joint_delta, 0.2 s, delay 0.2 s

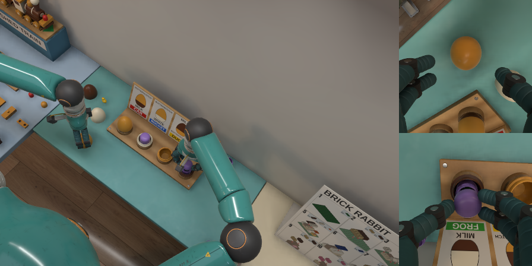R joints 141 62 -99 96 115 -82 -37, 524 -131 89, -1 0 -100, -11 99 0, 25, tips 0 -20 145, 12 22 146, -12 22 146. L joints 135 84 -89 128 -69 85 121, 404 202 75, 0 0 -100, 64 77 0, 68, tips 0 43 146, 12 -42 146, -12 -42 146. Torso joints 358. Base. Camera 102 -298 1216, 42 16 -89, 58 -80 13

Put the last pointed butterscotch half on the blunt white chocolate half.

R490499491507491518501485t500509497i500494498m500494498 L450497481523442457513490t500496500i500504500m500505500 B500500500
